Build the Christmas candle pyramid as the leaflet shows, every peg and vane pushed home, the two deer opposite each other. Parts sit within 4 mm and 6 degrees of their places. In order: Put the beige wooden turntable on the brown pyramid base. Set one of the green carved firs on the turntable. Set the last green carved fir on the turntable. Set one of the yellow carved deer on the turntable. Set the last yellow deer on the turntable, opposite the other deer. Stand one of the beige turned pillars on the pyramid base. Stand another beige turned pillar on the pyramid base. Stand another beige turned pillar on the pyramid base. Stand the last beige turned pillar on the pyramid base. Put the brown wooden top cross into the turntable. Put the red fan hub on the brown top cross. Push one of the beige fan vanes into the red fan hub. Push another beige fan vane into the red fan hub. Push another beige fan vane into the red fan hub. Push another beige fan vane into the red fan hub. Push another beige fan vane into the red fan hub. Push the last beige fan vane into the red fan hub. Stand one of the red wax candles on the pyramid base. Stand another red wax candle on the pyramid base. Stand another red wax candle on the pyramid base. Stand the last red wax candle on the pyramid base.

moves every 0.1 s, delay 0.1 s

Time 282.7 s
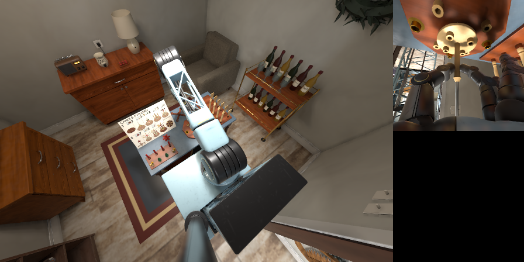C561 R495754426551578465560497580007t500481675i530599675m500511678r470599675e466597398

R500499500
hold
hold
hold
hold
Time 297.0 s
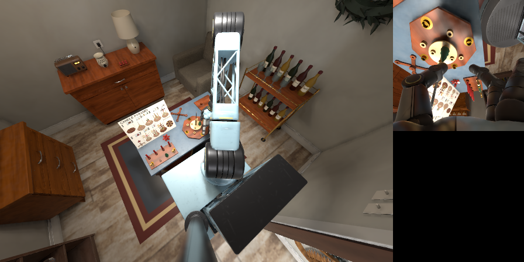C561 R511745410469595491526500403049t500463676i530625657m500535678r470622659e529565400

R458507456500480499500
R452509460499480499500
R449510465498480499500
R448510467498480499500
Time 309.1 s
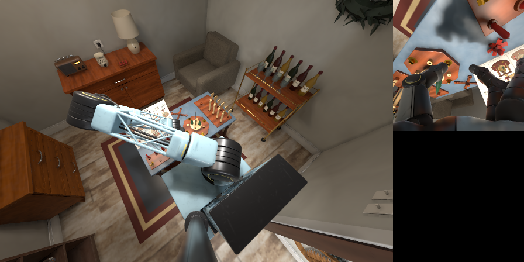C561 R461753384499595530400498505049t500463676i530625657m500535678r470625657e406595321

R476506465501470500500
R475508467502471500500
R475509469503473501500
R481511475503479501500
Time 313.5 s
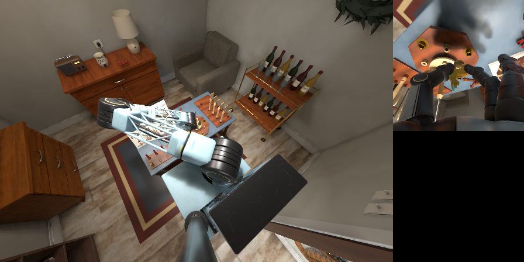C561 R486757405498595531400497501019t500480675i530596676m500522677r470594676e409617341

R517507518502508498500
R507507508
R503504502501501499500
hold
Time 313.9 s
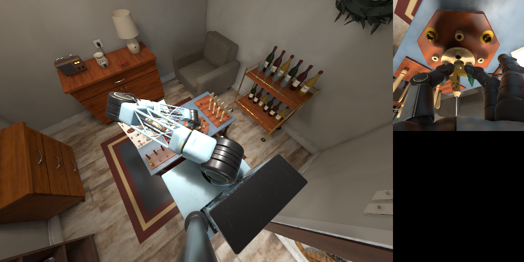C561 R495759414505594533401500514019t500480675i530596676m500522677r470594676e414619350

hold
hold
hold
R499501499
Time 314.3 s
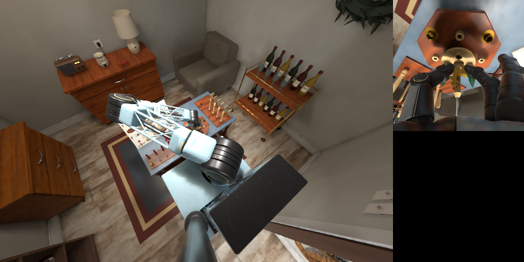C561 R495760414505594534401500514019t500480675i530596676m500522677r470594676e413620349

R499503498500499500500
R500505498500498500500
R500505498
R500505499
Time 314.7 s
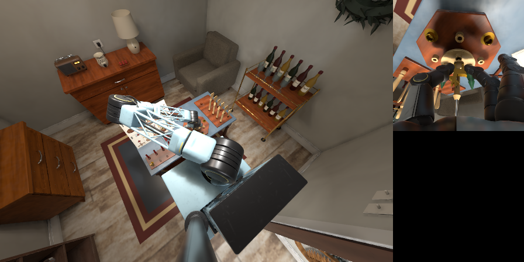C561 R494761413505594534401500513019t500480675i530596676m500522677r470594676e413622348

R500505500
R501505500
R501505500
R501505500
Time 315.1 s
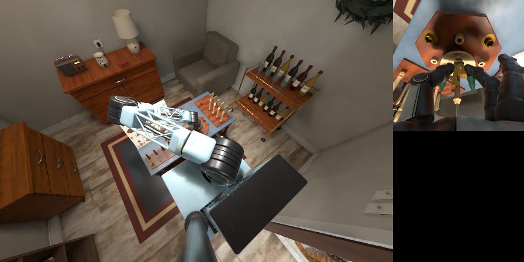C561 R494763413505594534401500513019t500480675i530596676m500522677r470594676e413624348

R500505500
R500505500
R500505499
R501504499
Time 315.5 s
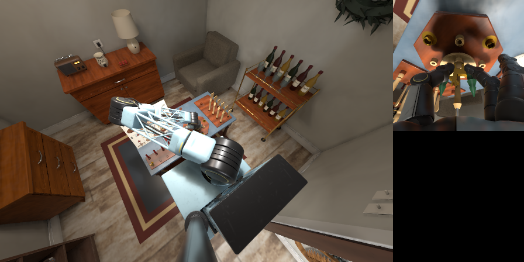C561 R494765413504594534401500513019t500480675i530596676m500522677r470594676e413626349

R500503500
R500500500
hold
hold
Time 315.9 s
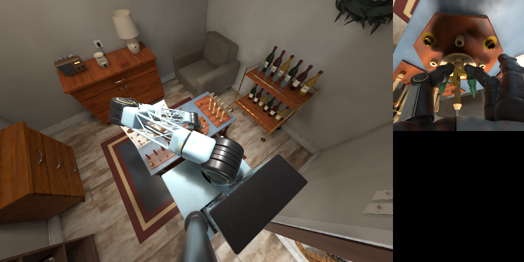C561 R494765413504594534401500513019t500480675i530596676m500522677r470594676e413626349

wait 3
Rt500512495m500479492
Rt500501500m500499500
Rt500499500m500501500
hold
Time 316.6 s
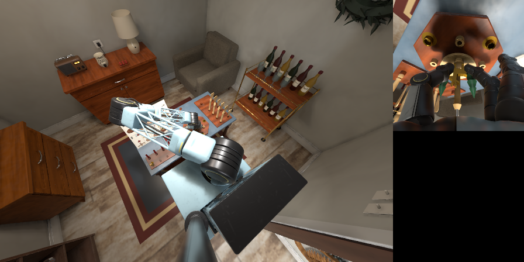C561 R494765413504594534401500513020t500479675i530596676m500523677r470594676e413626349

Rt500499500
Rm500500499
Rt500495500i500502499m500504500r500502499
Rt500488500i500515492m500509500r500515492
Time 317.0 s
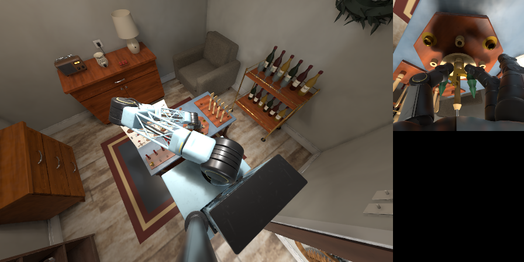C561 R494766413504594534401500513024t500477675i530596676m500525677r470594676e413626349

Rt500487500i500520488m500509501r500520489
Rt500492501i500520487m500505501r500517490
Ri500515489m500501500r500515490
Ri500510492m500499500r500512491
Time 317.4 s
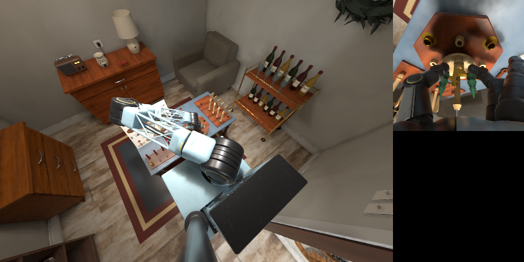C561 R494766413504594534401500513044t500466676i530616664m500533678r470613666e413626349

Ri500506495r500509493
Rr500505496
hold
Ri500501499r500501499
hold
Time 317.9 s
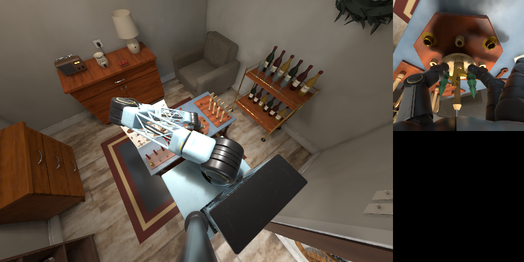C561 R494766413504594534401500513043t500466676i530624658m500532678r470624658e413626349

R500495498t500497500m500503500
R500486495r500502498
R498478492i500502498m500503500
R496475489
R488479483499499500500r500503497e492477481
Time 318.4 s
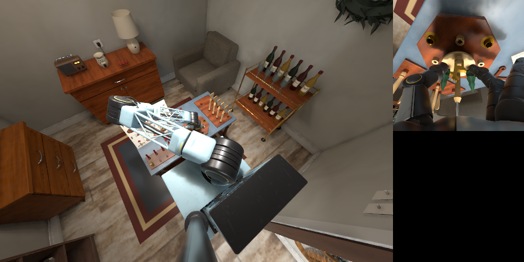C561 R494761411504594534401500513048t500463676i530623659m500535678r470623659e412621347

R474485474499497501500e487478469
R461492466499494501500e484481458
R454496461498493501500e484483451
R452499459498492501500e484484446
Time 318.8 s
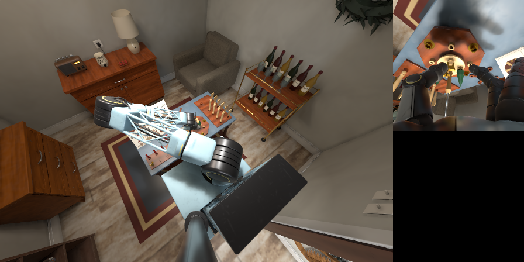C561 R485754401502594533400499509049t500463676i530623659m500535678r470622659e408613336

R452499457498491501500e487484445
R453500456498490501500e489483445
R454500455498489500500e493485444
R455501455498489500500e495487442
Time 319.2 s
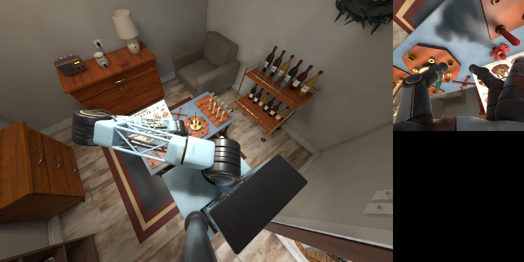C561 R465753383497595531400498496049t500463676i530623659m500535678r470622659e402606313

R455501455499488500500
R455503454499487500500
R456505454500487500500e503492442
R457506453500487500500e505494439
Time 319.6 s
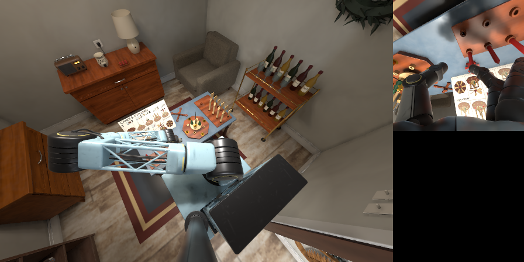C561 R446754364492596529402499479049t500463676i530623659m500535678r470622659e401601288

R457506453501487500500e509498440
R458506452501487501500e511496442
R458505452501487501500e514497444
R459503452502487501500
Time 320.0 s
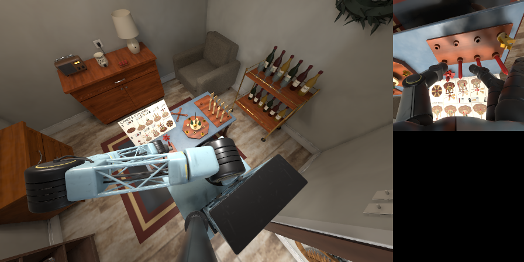C561 R428756345487595528408499461049t500463676i530623659m500535678r470622659e404599264

R460501452502487501500
R466502459502489501500
R475506473502493500500
R484508486501496500500
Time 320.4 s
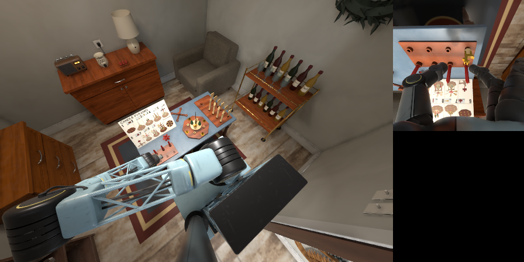C561 R412757325482594528416499446049t500463676i530623659m500535678r470622659e411596244

hold
R499501499500499501500
hold
hold
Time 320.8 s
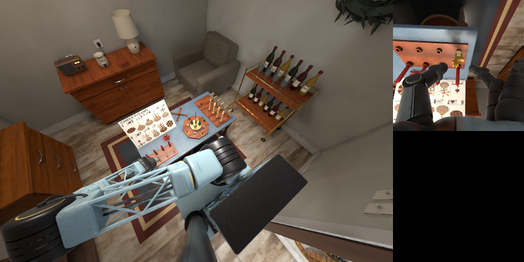C561 R408760321481594528418500443049t500463676i530623659m500535678r470622659e413598239

hold
hold
hold
R498509502t500502500i500502498m500499500r500502498
